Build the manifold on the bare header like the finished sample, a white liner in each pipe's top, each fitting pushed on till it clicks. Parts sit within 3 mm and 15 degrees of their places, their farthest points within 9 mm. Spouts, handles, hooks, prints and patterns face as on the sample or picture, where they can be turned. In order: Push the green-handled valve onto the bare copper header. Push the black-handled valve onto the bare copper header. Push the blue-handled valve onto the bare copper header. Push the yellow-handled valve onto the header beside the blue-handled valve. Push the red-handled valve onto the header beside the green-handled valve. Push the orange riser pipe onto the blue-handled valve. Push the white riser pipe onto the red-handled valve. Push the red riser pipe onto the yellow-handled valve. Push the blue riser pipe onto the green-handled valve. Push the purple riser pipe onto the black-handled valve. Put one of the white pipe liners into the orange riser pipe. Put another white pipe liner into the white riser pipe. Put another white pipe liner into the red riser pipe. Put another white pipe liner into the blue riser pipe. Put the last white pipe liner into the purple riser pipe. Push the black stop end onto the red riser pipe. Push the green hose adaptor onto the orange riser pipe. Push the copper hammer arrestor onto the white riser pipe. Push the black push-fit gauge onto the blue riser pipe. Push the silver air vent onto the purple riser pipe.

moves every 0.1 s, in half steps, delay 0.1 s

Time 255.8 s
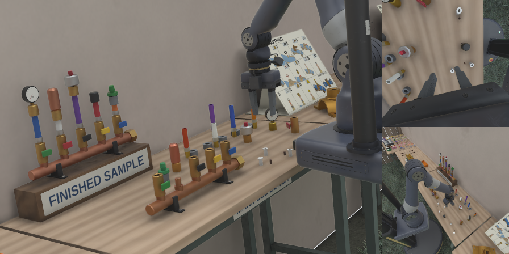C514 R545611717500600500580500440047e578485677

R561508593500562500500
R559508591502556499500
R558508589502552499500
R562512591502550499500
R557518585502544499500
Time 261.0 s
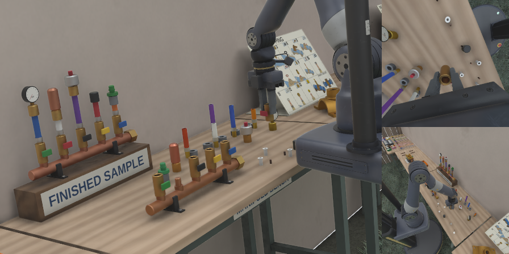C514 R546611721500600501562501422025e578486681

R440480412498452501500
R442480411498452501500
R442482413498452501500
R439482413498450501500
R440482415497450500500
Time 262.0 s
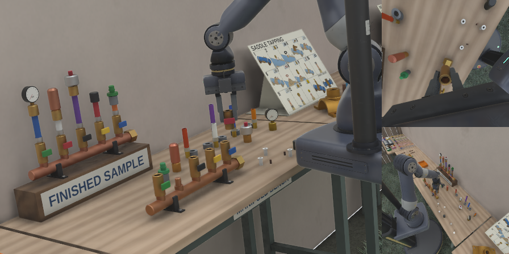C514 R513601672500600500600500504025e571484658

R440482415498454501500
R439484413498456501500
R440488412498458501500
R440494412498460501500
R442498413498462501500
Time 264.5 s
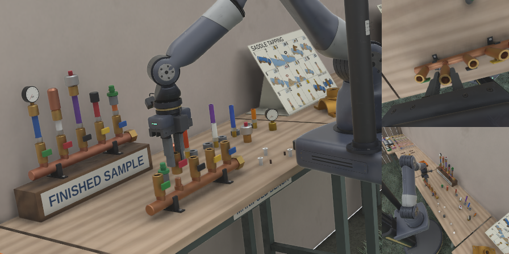C514 R477612621499600500563500577025e543502637

R500518503
R500510503
R501510502
R503514500
R503518500
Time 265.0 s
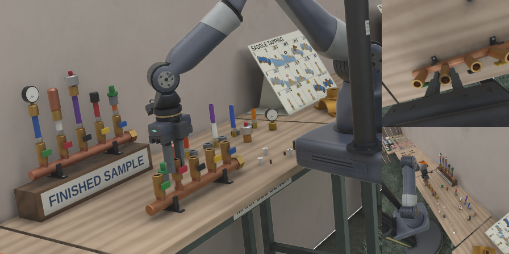C514 R477617622500600500564500577025e540504636

R503518500
R503518503
R503512503
R503514503
R504518502
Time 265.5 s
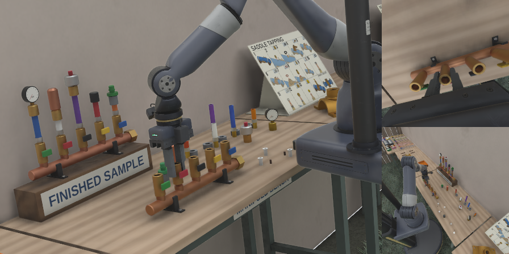C514 R477619622500600500564500577025e539505636

R504520502
R504522502
R503524503
R503526503
R503522503
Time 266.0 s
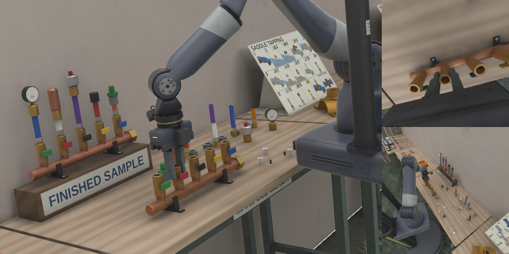C514 R477620622500600500564500577025e538506636

R504526502
R504528502
R504532502
R503532503
hold
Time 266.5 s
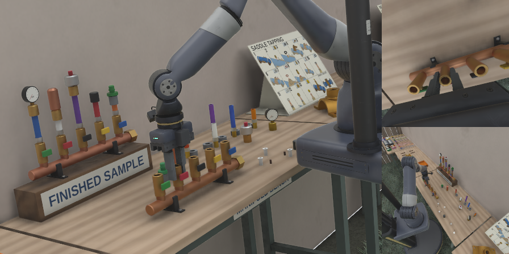C514 R477621622499600500564500576025e538506636

R503520503
R501508502
R501506502
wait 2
R501498502500500500500
hold
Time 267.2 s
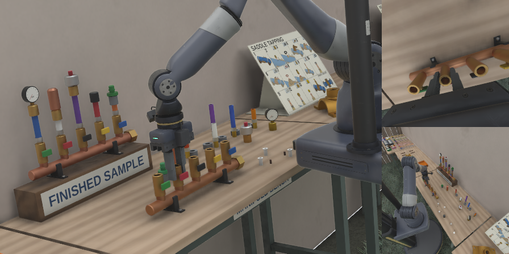C514 R477621622499600500564500576025e538506636

hold
hold
R501498502500500500515
hold
hold
hold
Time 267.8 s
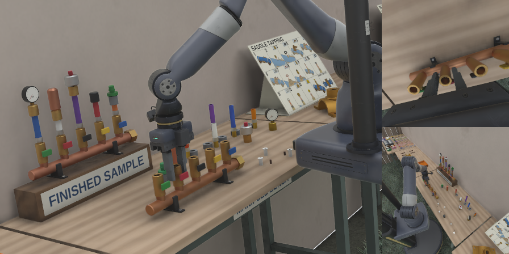C514 R477620622499600500564500576039e538506636

R503492500
R503474500
R504452505
R508436516
R515438537
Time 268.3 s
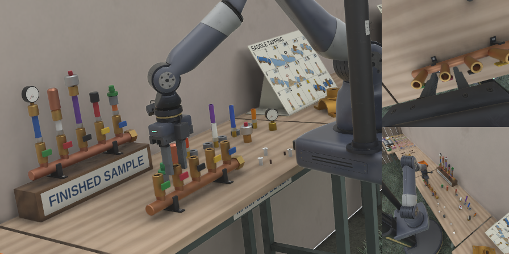C514 R477615622499600500564500577040e541503636

R526454569
R535474593
R539490600
R540498602
R540500602
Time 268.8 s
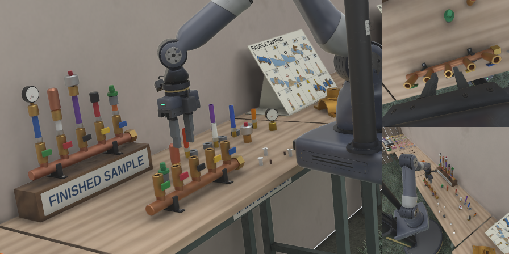C514 R484605641499600500564500576040e551494646

R540500599502498499500
R539498600
R540498602
R541500601
R540500599
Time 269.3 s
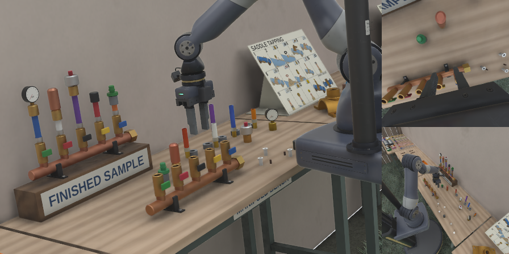C514 R495605669500600500564500577040e557490659

R538498603500500500500
R539500600
R541500601
R540500599
R539500600
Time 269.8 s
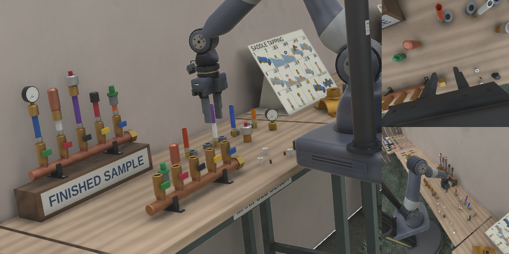C514 R506605697500600500564500577040e562489670

R540500602502498499500
R540498602
R540500602
R540500602
R540500602
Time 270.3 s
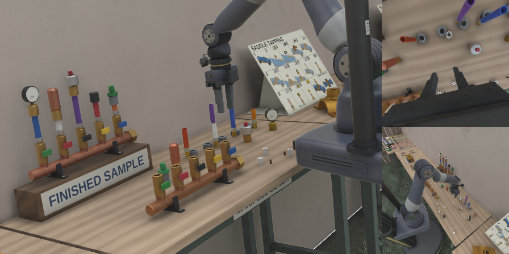C514 R517605725500600500563500578040e565492683

R540498602
R540500602
R539500598
R540500602
R540502599
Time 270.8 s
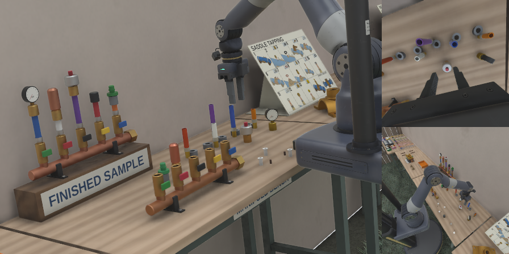C514 R527605753500600500563500578040e568498697

R540504599
R539510598
R538522593
R531536578501498502500
R520542553
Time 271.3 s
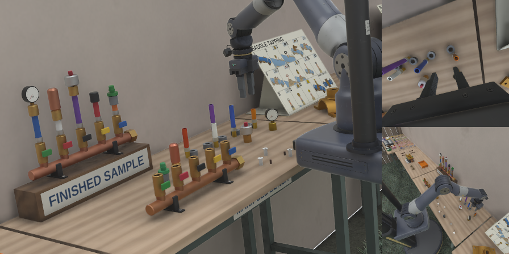C514 R538608780500600500563500578040e571510713

R512538527
R505528509
R501512502
hold
hold
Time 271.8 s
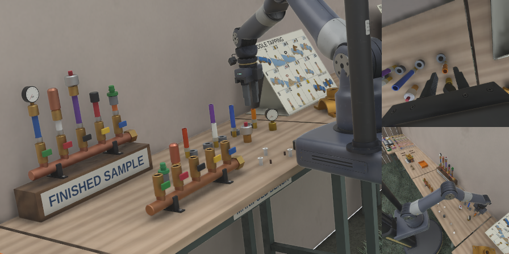C514 R541617788500600500562500578040e571518720

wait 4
R500498497
hold
R500498497
hold
hold
R503512497
R506528498
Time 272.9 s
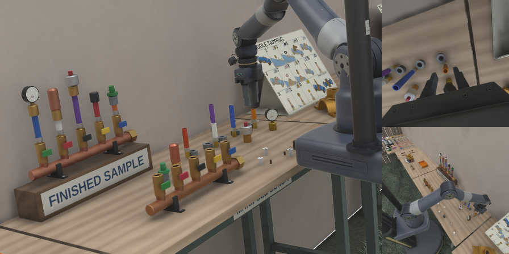C514 R541617788500600501562500578040e571518720

R506534498499502498500
R503534497
R502536499
R502532499
R502522499
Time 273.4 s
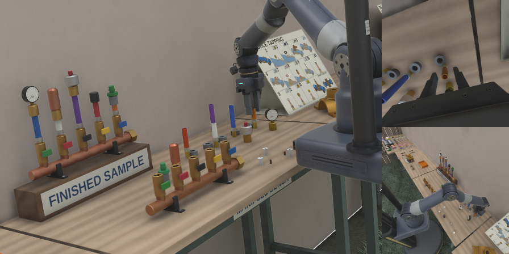C514 R542626788501600500563500578040e570522723

R502514499
hold
R502500499
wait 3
R500498497500500500460
hold
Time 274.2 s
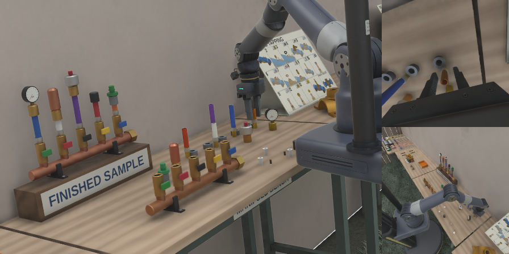C514 R542630788501600500563500578040e569524724

hold
hold
hold
hold
R500486500
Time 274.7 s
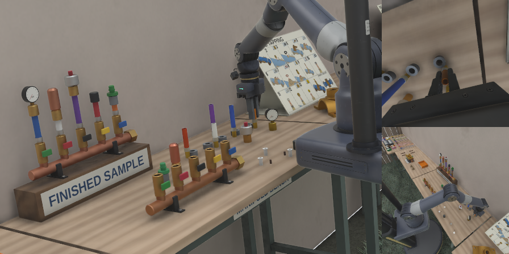C514 R542630787501600500563500578015e569524724

R500464500
R498442488
R493424467
R487422441
R484436420
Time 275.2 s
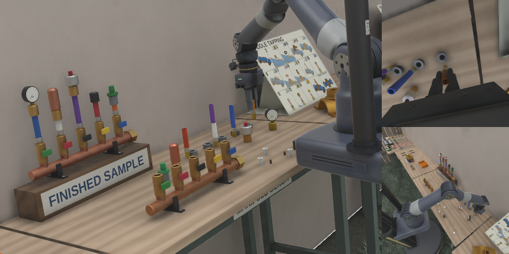C514 R541618784500600500563500578015e570516719

R479454408500498500500
R477466403
R477476400
R477480400
R477482397
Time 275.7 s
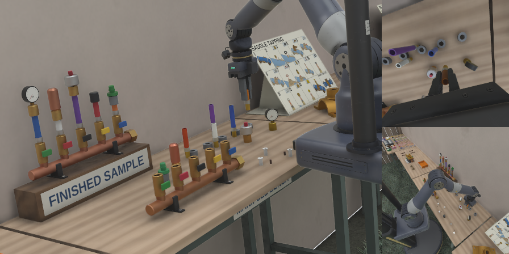C514 R535606760501600501562499578015e570499701

R477484397
R477486397
R477486397
R477484400
R477484397
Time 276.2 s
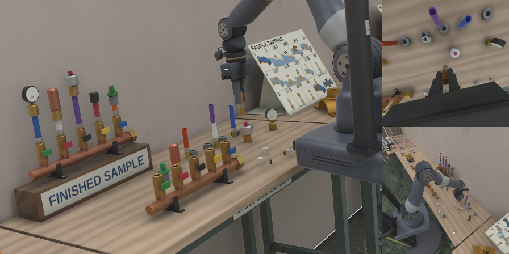C514 R528603732501600501562499578015e571490684

R477486397
R476486398
R477486400
R477486400
R477486397
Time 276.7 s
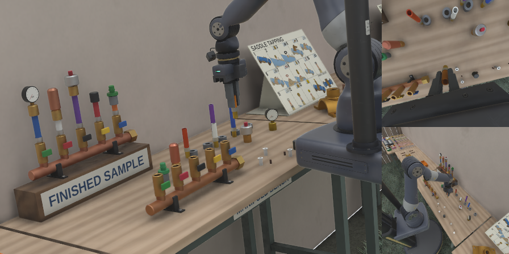C514 R521599704501600501562499578015e573484669

R476486398
R475486397
R477490397
R479500408500500503500
R481514420
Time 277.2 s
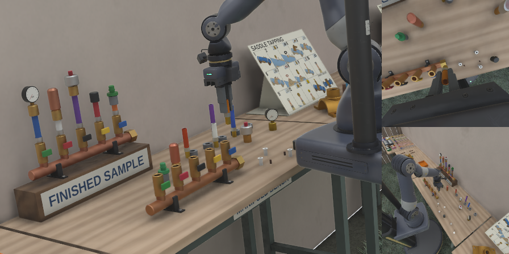C514 R514596675500600501562499578015e575482658

R486526442
R493528472
R499522493
hold
hold
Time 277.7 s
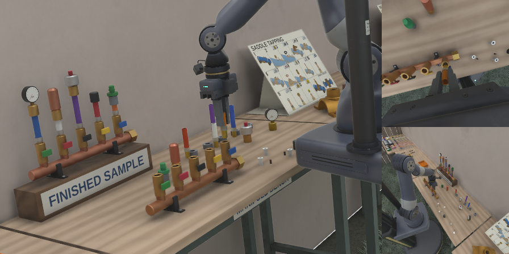C514 R510602662499600501562500578015e570484655

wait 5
R503500503
hold
hold
hold
R501504502499500498500
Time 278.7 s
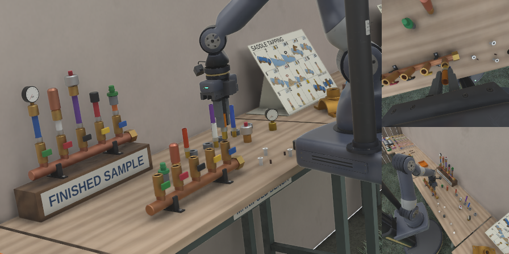C514 R510602662499600501562500578015e570484655

R498510501
R498512501
R501510502
R501510502
R503512500
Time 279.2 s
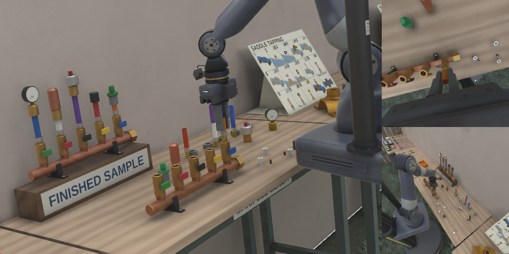C514 R510605663500600500562500578015e567485655

R503514500
R501514502
R501510502
R501508502
R503508500
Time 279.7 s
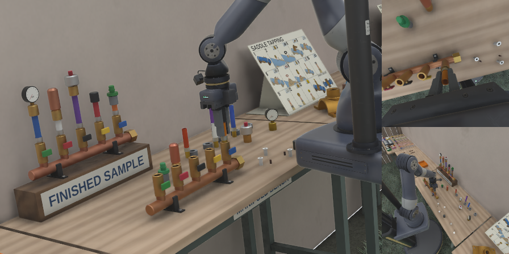C514 R510608663500600500562500578015e564486656

R503510500
R503514500
R503518500
R503522500
R503524500
R503526500
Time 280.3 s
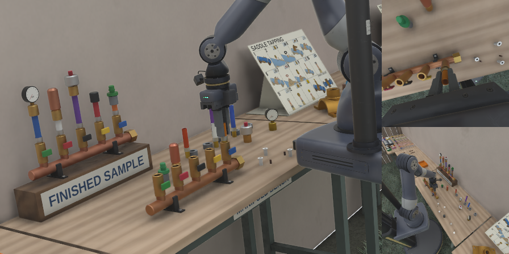C514 R510608663500600500562500578015e564486656

R503530500
R503534500
R503536500
R503538500
hold
R503522500
R503504500
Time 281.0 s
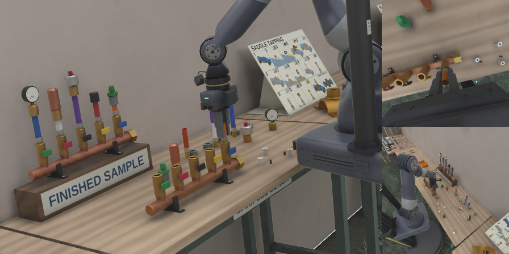C514 R510609663499600500562500578015e563486656

R503502500
R503500500
hold
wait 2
R503500500499500498523
hold
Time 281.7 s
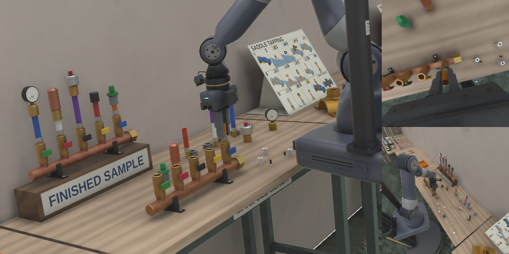C514 R510609663499600500562500578015e564486656

hold
hold
hold
hold
R503496500
R503476500
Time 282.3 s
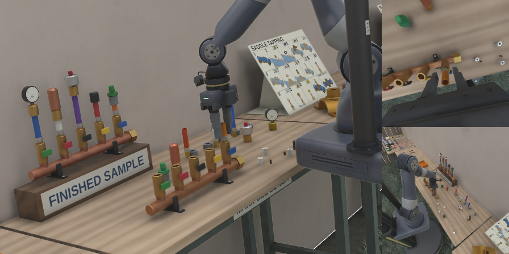C514 R510609663500600500562500578038e564486656

R501454502
R500438513
R499436527
R497458557
R496484586
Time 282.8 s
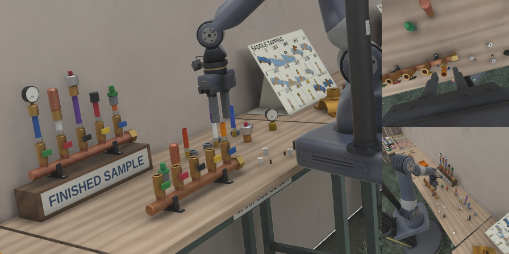C514 R510597665500600500562500578038e572483656

R496506602
R494516606
R494520606
R494520606
R495520608
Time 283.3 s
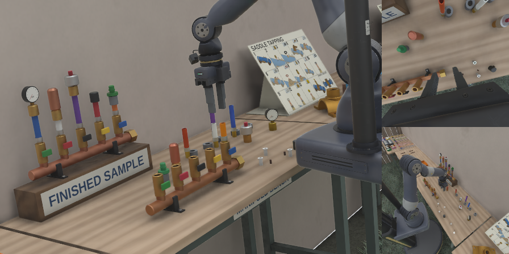C514 R508597692500600499562500578038e568486666

R496520605
R496522605
R494522606
R494522603
R495526600
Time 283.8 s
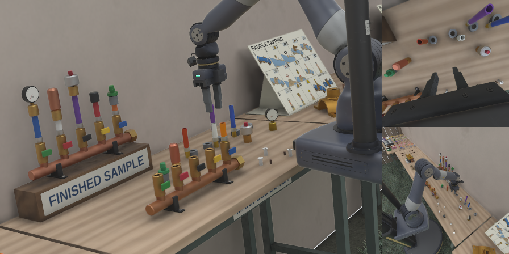C514 R506603721500600499562500578038e560494682

R497534585
R498540567
R499538540
R500530518
R501516504
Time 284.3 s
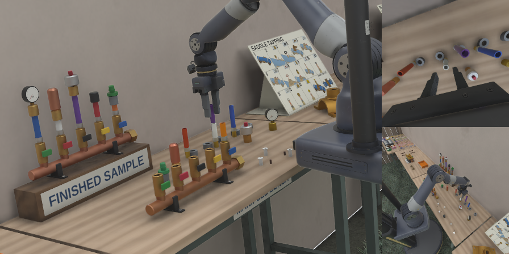C514 R505613742501600499562500578038e554505695

hold
hold
hold
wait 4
R503498497
hold
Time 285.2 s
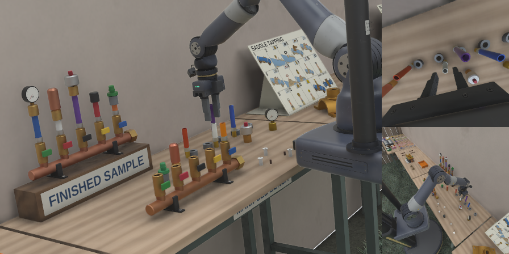C514 R505615743500600500562500578038e554506696

R502498499
hold
R502500499
R502510499
R502522499501502502500
R503536500
